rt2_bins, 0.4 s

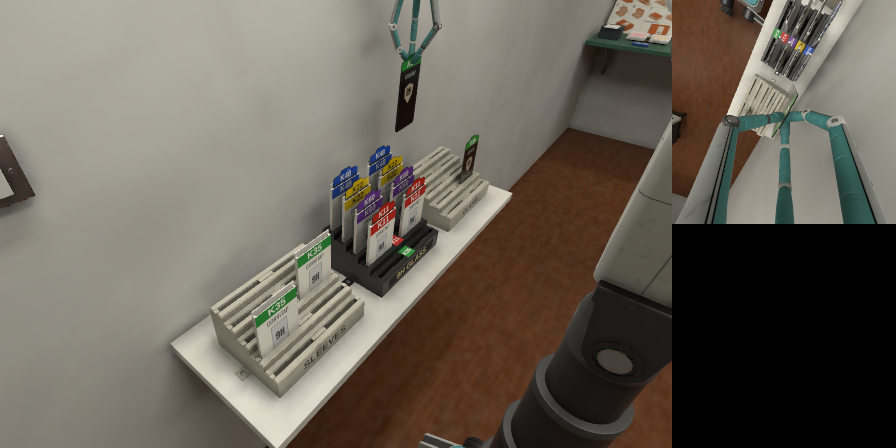R 548 -389 445, -1 -3 -100, 100 -1 -1, 0, tips 0 -5 199, 5 4 198, -4 4 199. Base. Camera 65 448 698, 51 -61 -60, -76 -65 0

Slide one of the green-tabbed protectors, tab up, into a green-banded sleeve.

0 117 205 124 123 128 128 243 128 128 128 128 128 128 128 128 128 128 128 128
